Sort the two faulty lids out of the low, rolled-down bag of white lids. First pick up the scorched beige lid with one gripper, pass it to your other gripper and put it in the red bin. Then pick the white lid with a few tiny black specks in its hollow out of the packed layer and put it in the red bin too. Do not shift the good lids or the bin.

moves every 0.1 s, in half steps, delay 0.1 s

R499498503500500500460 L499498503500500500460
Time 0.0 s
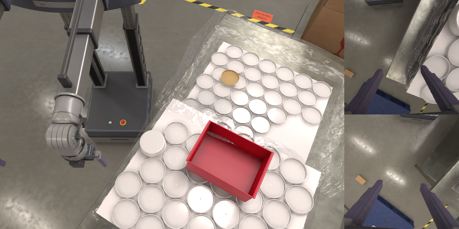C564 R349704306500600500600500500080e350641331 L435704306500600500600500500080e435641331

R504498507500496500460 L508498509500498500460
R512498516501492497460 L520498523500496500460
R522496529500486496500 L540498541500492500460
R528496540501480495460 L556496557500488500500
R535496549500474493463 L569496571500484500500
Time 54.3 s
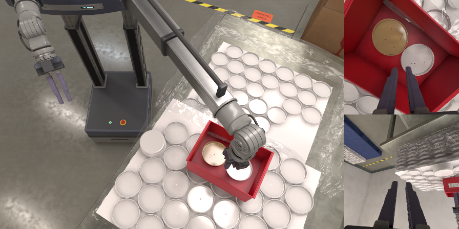C564 R411684354531564430591500541016e381643421 L550706306500600500598500521016e536643327

hold
hold
hold
L498498501495500496500
L497496502489500493500
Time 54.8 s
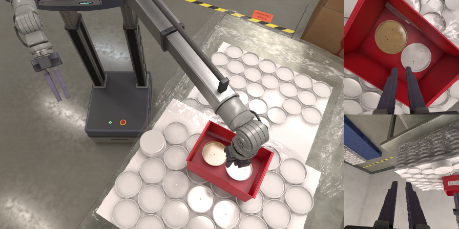C564 R411680354531565431591500541016e382639420 L550702305500600500598500521016e536639327

R497498502 L497494502482500489500
L497490502476500486500
L499486503471500482500
L499480503467500480500
L498474501467500480500
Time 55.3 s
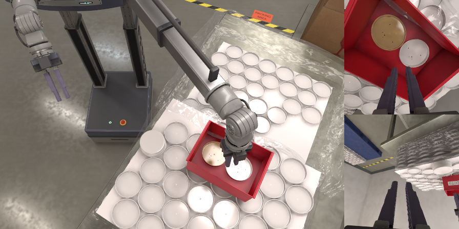C564 R411680354531566431591500541016e382639420 L550701306510598484597494522016e530639337

L495470503466500481500
L488466516468500481500
L480466533471500482500
L464470558479500487500
L452476576483500491500
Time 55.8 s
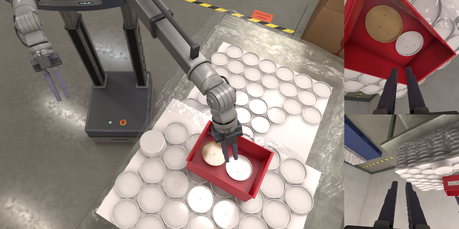C564 R411680354531566431591500541016e382639420 L549695307524589461596485525016e519639356

L451484579490500494500
L458488568495500496500
L470494548496500498500
L480496530
L490498515
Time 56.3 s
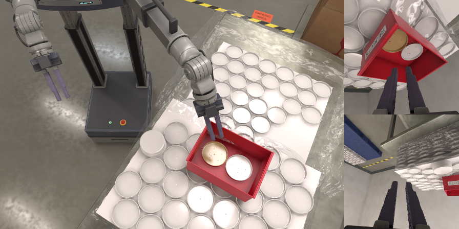C564 R411680354531566431591500541016e382639420 L538691324530582451595481526016e506639377

hold
hold
hold
hold
hold
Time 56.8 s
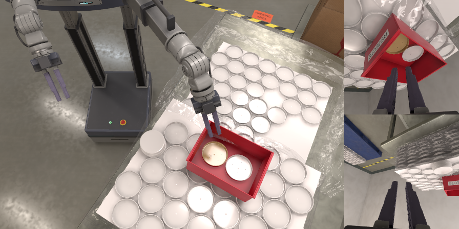C564 R411680354531566431591500541016e382639420 L537691327530582451595481527016e504639379

hold
hold
hold
hold
hold
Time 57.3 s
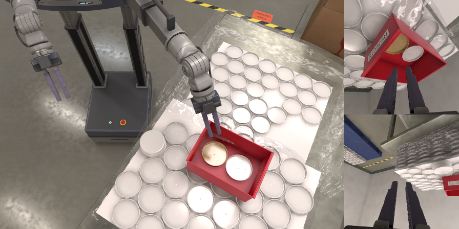C564 R411680354531566431591500541016e382639420 L537691327530582451595481527016e504639379

done
